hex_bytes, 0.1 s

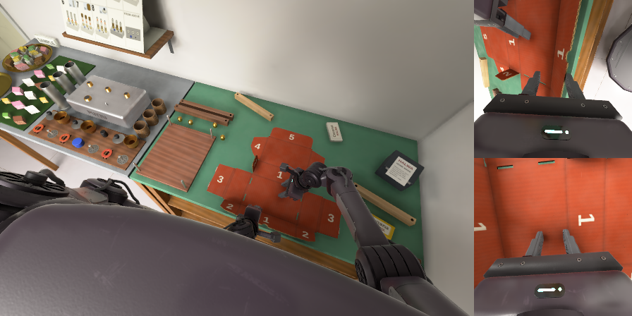R 188 823 336, -33 94 13, 35 -1 94, 40. L 65 776 216, 25 83 50, -27 56 -79, 51. Base. Camera 841, 0 86 51, 100 0 0

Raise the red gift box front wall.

800800800800800800A2B8037458127BA8467D68B8800800800
